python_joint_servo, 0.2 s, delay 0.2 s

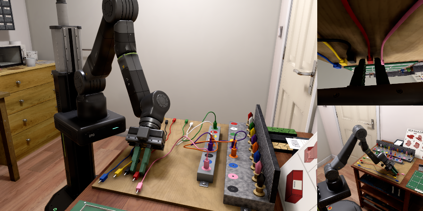R joints 4 51 99 -95 40 -40, 641 -175 29, 38 -67 -64, 87 50 0, 17. Torso joints 391. Camera 1119 -547 407, -69 66 -30, 69 73 0
arm.servo_j([0.063, 0.895, 1.730, -1.651, 0.699, -0.696])
arm.gripper.move(0.017)
torso.move(0.391)

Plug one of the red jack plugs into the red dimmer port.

arm.servo_j([0.077, 0.909, 1.718, -1.666, 0.690, -0.693])
arm.gripper.move(0.000)
